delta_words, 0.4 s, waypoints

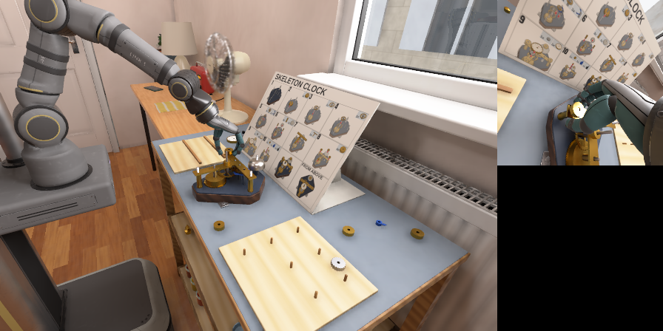R -57 340 675, -2 100 -1, 100 2 3, 28, tips 13 18 105, 20 60 105, 5 59 104. Base. Camera 428, 0 50 87, 100 -1 0

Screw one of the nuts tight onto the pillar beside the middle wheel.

R right 2 up 6 away 1 tipaway 1 ccw 52 tipright 1 open 1t500500500i500500500m501502501 B500500500
